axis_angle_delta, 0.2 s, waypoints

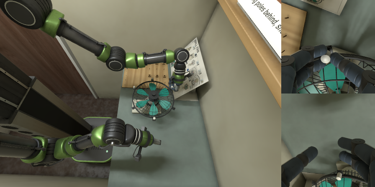R 544 -159 236, 34 7 -94, -93 18 -32, 30, tips 0 -24 146, 12 23 147, -12 23 147. L 698 199 182, -7 9 -99, 22 -97 -10, 3, tips 0 11 146, 12 -10 147, -12 -10 147. Base. Camera 498 -269 877, -1 51 -86, 100 3 0

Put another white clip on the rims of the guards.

right position: 0.0 0.0 0.0; index: 0.0 0.0 0.0; middle: 0.0 0.0 0.0
left position: 0.0 0.1 -0.2; gripper: 0.0; thumb: 0.0 -0.3 -0.1; index: 0.0 0.3 -0.1; middle: 0.0 0.3 -0.1
base: 0.0 0.0 0.0
